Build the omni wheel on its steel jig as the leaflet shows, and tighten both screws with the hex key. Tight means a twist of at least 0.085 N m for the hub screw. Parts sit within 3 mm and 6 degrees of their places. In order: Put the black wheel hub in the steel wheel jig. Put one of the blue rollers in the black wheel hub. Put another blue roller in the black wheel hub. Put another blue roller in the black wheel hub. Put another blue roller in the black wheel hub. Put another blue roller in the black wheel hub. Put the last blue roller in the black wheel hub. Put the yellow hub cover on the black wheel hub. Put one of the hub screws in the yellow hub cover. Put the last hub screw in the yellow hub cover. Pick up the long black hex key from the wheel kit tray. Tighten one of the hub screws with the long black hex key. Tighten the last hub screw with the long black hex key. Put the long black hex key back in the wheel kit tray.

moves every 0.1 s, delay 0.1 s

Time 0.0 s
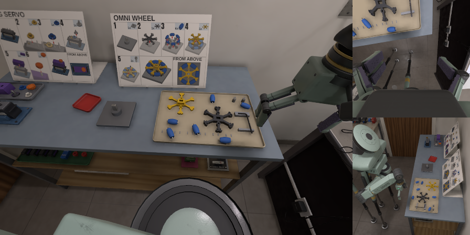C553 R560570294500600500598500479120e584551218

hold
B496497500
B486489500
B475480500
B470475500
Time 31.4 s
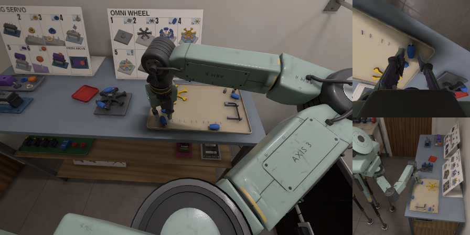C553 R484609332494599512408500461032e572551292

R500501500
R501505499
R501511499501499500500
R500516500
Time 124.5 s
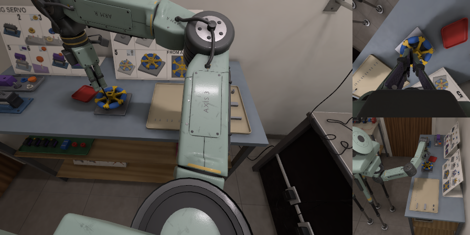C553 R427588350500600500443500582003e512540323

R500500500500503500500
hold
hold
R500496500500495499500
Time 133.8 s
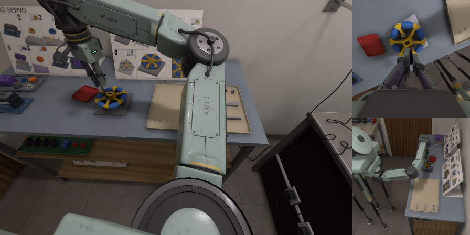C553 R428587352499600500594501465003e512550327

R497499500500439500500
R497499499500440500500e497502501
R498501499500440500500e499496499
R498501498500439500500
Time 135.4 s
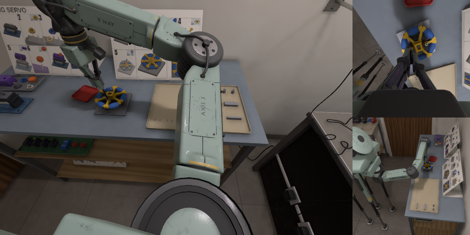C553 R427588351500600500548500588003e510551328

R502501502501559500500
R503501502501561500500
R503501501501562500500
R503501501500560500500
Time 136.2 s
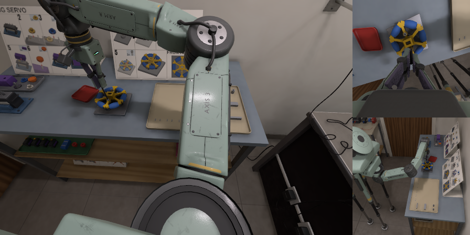C553 R429588352500600500579500439003e514541324

R502500498500560500500e502498499
R501500498500561500500e501500500
R501500497500561500500e501502501
R500500497500561500500e500502501
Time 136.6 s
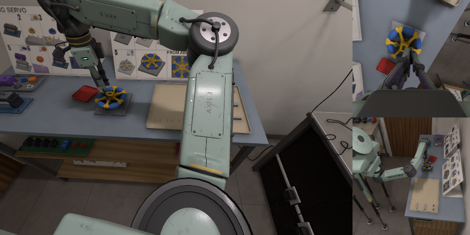C553 R429588351500600500505500400003e515541324

R499500497500562500500
R498500497500558500500e498501501
R498500498500545500500
R499500499500531500500
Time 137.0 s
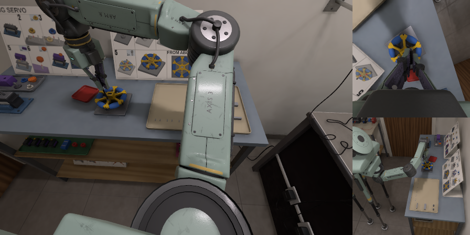C553 R429589349500600500429500430003e514541324

R499500500500522500500
R499500500500520500500
R499500500500520500500e498502501
R499500499500520500500e499510504
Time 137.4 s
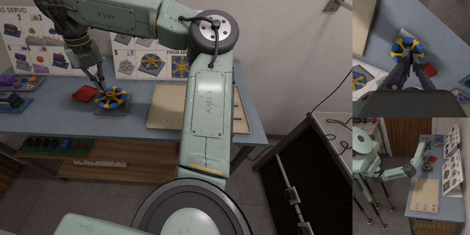C553 R428588349500600500408500461003e514540323

R499500499500520500500
R499500500500520500500
R499500500500520500500
R499500500500520500500
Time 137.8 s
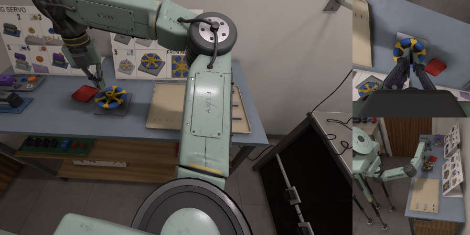C553 R428588349500600500401500489003e513540323

R499500500500520500500e498498500
R499500500500522500500e499506503
R498500500500536500500e498505503
R498500501500551500500e497500501
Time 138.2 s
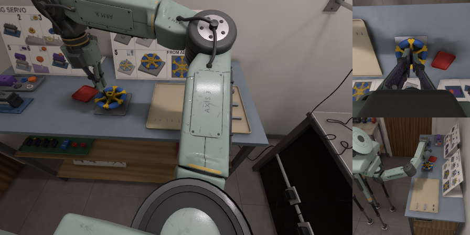C553 R428588349500600500402500518003e513541324

R497500501500560500500e497501501
R498500502500557500500
R498500501500537500500
R499500501500514500500
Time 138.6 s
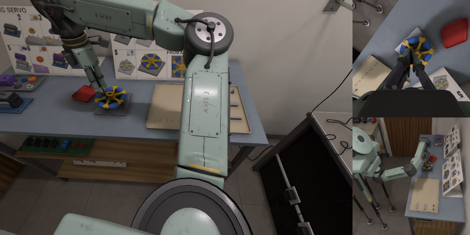C553 R427588350500600500443500582003e512539323

hold
hold
hold
R501496500500496500500
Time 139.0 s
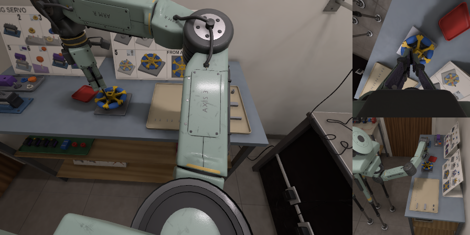C553 R426588350500600500448500585003e512539323

R501493499500488500500
R501494498500469500500
R502497498500451500500e501514506
R503500499500441500500
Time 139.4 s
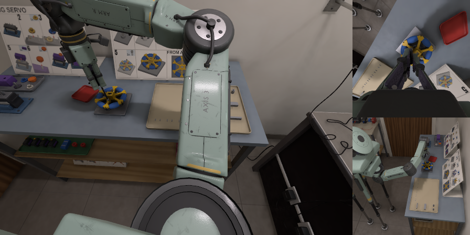C553 R427586349500600500418500557003e512542324

R503501499500439500500
R503501499500439500500
R503500500500440500500
R503500501500439499500
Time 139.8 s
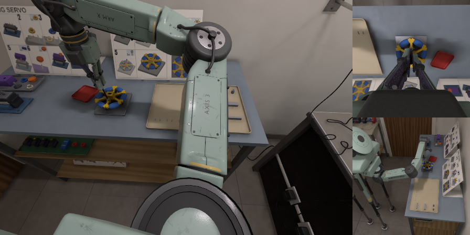C553 R428587349500600500403500474003e513548326

R503500502500439499500e500503501
R502500502500439500500
R502500503500439500500e502502500
R501501503500439500500e501497499
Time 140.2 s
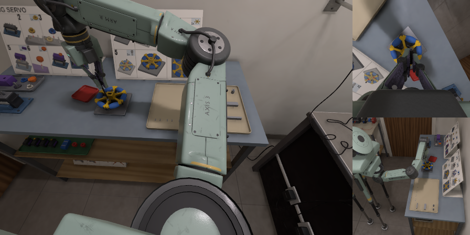C553 R429586350500600500449500414003e513550327

R500500503500440500500
R500500503500440500500e500500500
R499501503500439500500e500498499
R499500503500439500500
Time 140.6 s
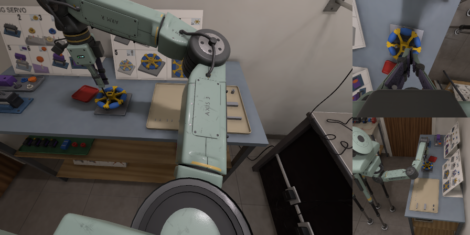C553 R429587351500600500534500406003e513549327

R498499503500439500500e496504502
R497500502500439500500e497498500
R497501501500439499500
R497500500500440500500e495503502
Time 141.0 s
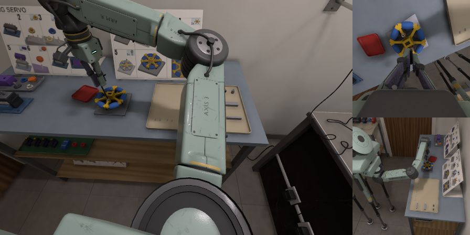C553 R428587352500600500597500476003e512549327

R497500500500439500500e497498500
R497500499500438500500
R497500498500438500500
R497500498500438500500
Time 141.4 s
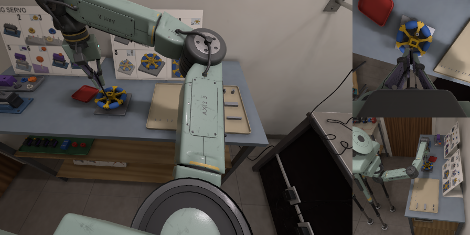C553 R427587352500600500580500560003e510551328

R498500498500444500500
R499500498500464500500
R500500500500486500500
hold
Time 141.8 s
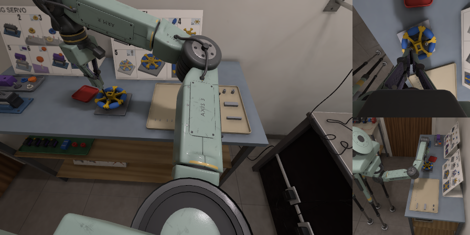C553 R426587351500600500538500593003e509554329

R500500500
hold
R500502500500501500500
R500503500500503500500
R500504500500505500500
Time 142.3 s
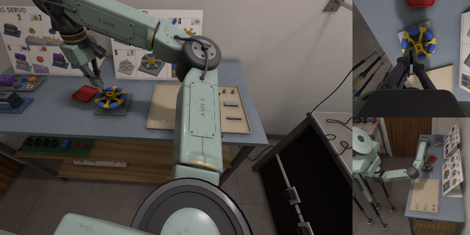C553 R426587351500600500539500592003e509554329

R500504501500509500500
R501503502500528500500
R502501502500549500500
R503500502501559500500
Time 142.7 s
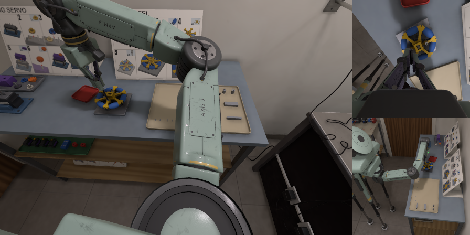C553 R427589352500600499564501577003e510553328

R503500502501561500500
R503500501500562500500e506485494
R503500501500562500500
R503500500500561500500
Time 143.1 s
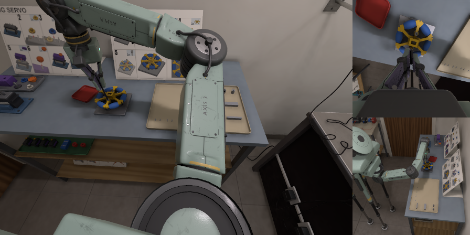C553 R428588352499600499600501499003e512547326

R503500499501561500500
R503500498501561499500
R503500498500562499500
R502500498500561500500e502495498
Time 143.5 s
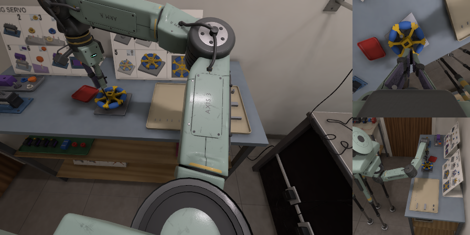C553 R429588351500600500563500422003e514541324

R501500497500562500500
R500500497500562500500e500503501
R500500497500562500500
R499500497500562500500e498503502
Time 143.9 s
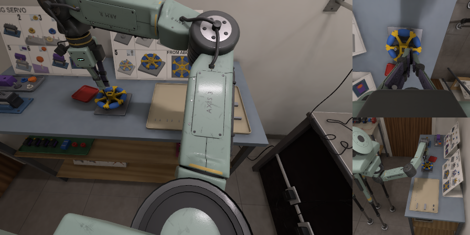C553 R429588350500600500480500402003e515540323

R498500497500562500500e498500501
R497500498500563499500e497500501
R497500498500562500500e497499500
R497500499500562500500e497498499
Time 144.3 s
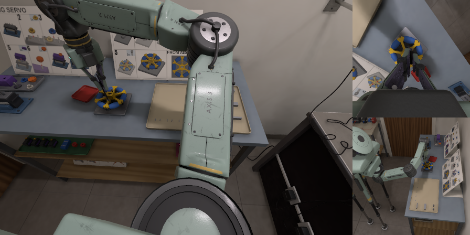C553 R428589349500600500411500454003e514541324

R497500500500562500500e497502501
R497500501500562500500
R497500501500561500500e497501501
R498500501500562500500e498501501
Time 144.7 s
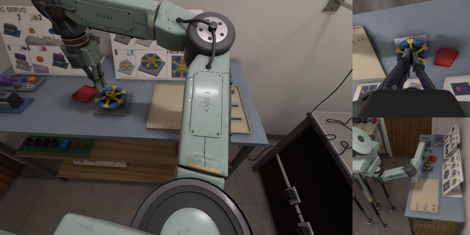C553 R427589349500600500413500549003e512540324

R498500502500563500500e498499500
R498500503500562500500e498499500
R499500503500557500500
R500500502500538500500
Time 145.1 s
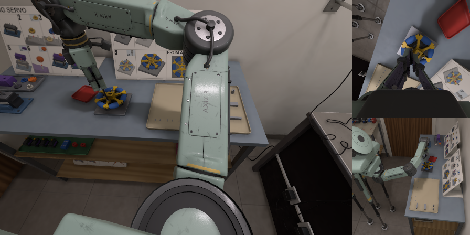C553 R426589350500600500472500596004e512540324

hold
R500500500
R500500500500501499500
hold
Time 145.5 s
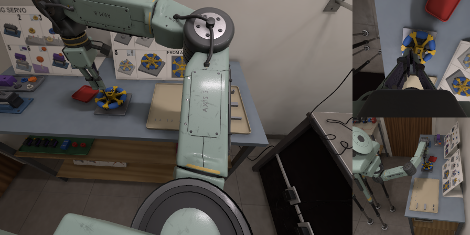C553 R426589351500600500494500600004e511539323

R500500500500500500500
R501500500500492500500
R501499499500485500500
R500496499500488500500e499505502
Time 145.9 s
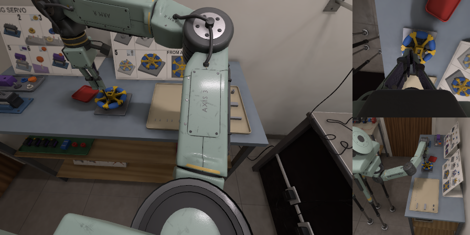C553 R426589350500600500487500599004e512539323

R500492500500493500500
R500490501500485500500
R500489502500472500500
R500493504500458500500
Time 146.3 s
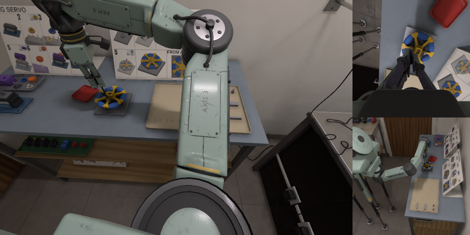C553 R427585351500600500466500594003e511540324

R500497505500448500500
R500499505500444500500
R500498505500443500500
R500498506500442500500
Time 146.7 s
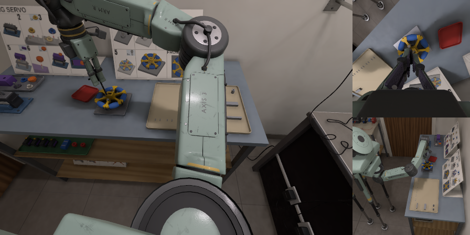C553 R427583353500600500412500548003e510544326

R500499505500441500500
R500500505500442500500
R500499505500442500500e498502501
R501499505500443500500e499499500
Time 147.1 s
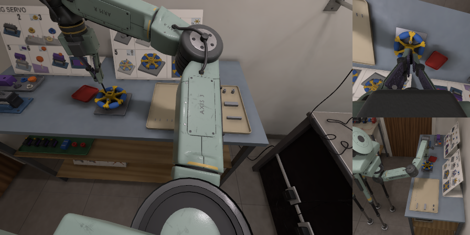C553 R426583355500600499406500466003e508548327

R501499505501443500500
R500499505500443501500e500501500
R500499505500442500500e499497499
R500499505500443500500e498500500
